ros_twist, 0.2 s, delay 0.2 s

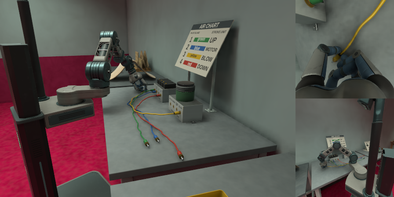R 634 78 6, 32 -31 -89, -25 88 -40, 6, tips 0 -27 159, -16 0 128, 0 -3 148, 23 0 96. Base. Camera -270 -1094 420, 60 74 -31, 77 -63 -1

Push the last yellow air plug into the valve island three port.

twist: {linear: {x: 0.000, y: 0.000, z: 0.000}, angular: {x: 0.00, y: 0.00, z: 0.00}}
gripper: {position: 0.000}
thumb: {thumb_x: 0.000, thumb_y: 0.014, thumb_z: -0.020}
index: {index_x: 0.000, index_y: 0.000, index_z: 0.000}
middle: {middle_x: 0.000, middle_y: -0.015, middle_z: -0.010}
ring: {ring_x: 0.000, ring_y: 0.000, ring_z: 0.000}
cmd_vel: {linear: {x: 0.000, y: 0.000}, angular: {z: 0.00}}
